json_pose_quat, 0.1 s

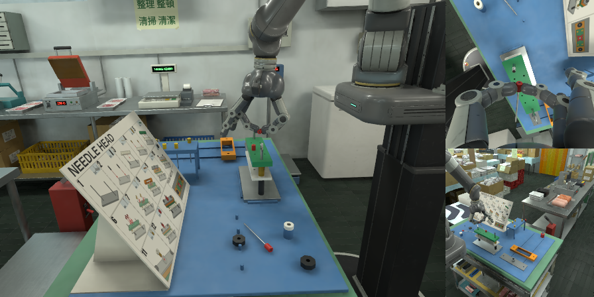R 441 123 212, 6 -2 -100, 92 -38 6, 6, tips 0 -17 157, 30 97 175, 0 12 160, -30 95 176. Base. Camera 541 902 458, 1 -94 -35, -100 0 -3
{"arm": {"position": [0.441, 0.123, 0.212], "rotation": [0.023, 0.831, 0.556, 0.020], "gripper": 0.006, "thumb": [0.000, -0.017, 0.157], "index": [0.030, 0.097, 0.175], "middle": [0.000, 0.012, 0.160], "ring": [-0.030, 0.095, 0.176]}, "base": [0.000, 0.000, 0.000]}

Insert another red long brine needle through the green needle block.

{"arm": {"position": [0.440, 0.121, 0.214], "rotation": [0.016, 0.874, 0.485, 0.015], "gripper": 0.000, "thumb": [0.000, -0.013, 0.156], "index": [0.030, 0.095, 0.176], "middle": [0.000, 0.006, 0.157], "ring": [-0.030, 0.094, 0.176]}}
